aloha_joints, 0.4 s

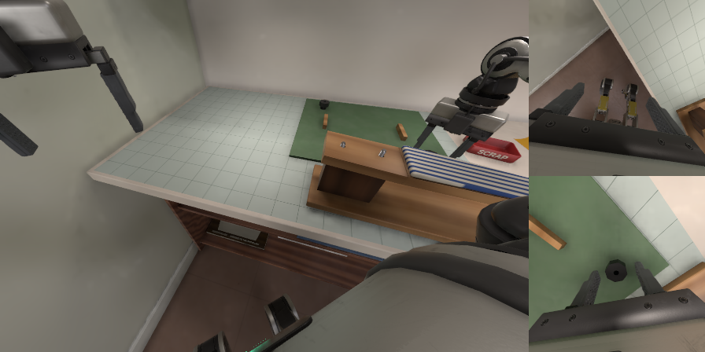R joints 57 113 -62 97 -78 85 -117, 248 -586 41, 0 0 -100, -97 -25 0, 62. L joints 132 28 -104 96 -53 93 -115, 393 91 204, 0 0 -100, 0 -100 0, 110. Torso joints 328. Base. Camera 112 -35 329, 62 -30 -72, -43 -90 0
[2.299, 0.486, -1.821, 1.683, -0.930, 1.619, -2.009, 1.00, 0.987, 1.968, -1.089, 1.700, -1.363, 1.484, -2.051, 0.57, 0.328, 0.000, 0.000, 0.000]

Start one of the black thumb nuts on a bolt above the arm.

[2.299, 0.486, -1.822, 1.683, -0.930, 1.619, -2.009, 1.00, 0.981, 1.966, -1.118, 1.706, -1.367, 1.447, -2.050, 0.57, 0.328, 0.000, 0.000, 0.000]
